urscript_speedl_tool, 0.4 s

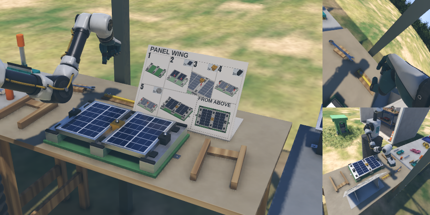R -214 625 1579, -1 100 0, 16 0 99, 14, tips 17 26 106, 17 67 108, 6 43 74, -10 40 66, -21 39 60. Base. Camera 811, 1 47 88, 100 -2 0

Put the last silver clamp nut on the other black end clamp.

speedl(in_tool([0.009, 0.067, 0.151, 0.00, 0.00, -0.35]), a=5)
rq_move(220)
set_thumb([0.000, 0.000, 0.000])
set_index([0.000, 0.000, 0.000])
set_middle([0.000, 0.000, 0.000])
set_ring([0.000, 0.000, 0.000])
set_little([0.000, 0.000, 0.000])
set_base([0.000, 0.000, 0.000])
